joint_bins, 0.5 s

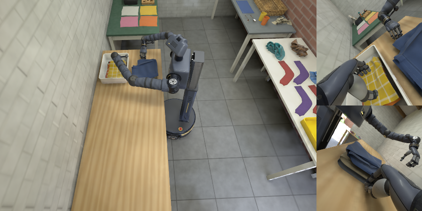R joints 54 69 -72 68 146 -87 -111, 441 -385 19, -4 42 -91, -9 90 42, 0, tips 14 40 124, 21 49 125, 4 48 124, -12 51 122, -28 53 109. L joints 88 1 -76 51 94 -65 -29, 636 -109 177, 4 1 -100, -26 97 0, 58, tips 15 -10 124, 21 -83 125, 4 -83 125, -12 -84 121, -27 -85 109. Torso joints 634. Base. Camera 51 1102 1423, 8 -52 -85, -99 -15 -1

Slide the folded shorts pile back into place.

127 129 129 133 128 131 130 0 128 128 128 128 128 128 128 128 128 128 128 128 128 128 128 128 128 128 128 128 128 128 154 128 128 128 128 128 128 128 128 128 128 128 128 128 128 128 128 128 128 128
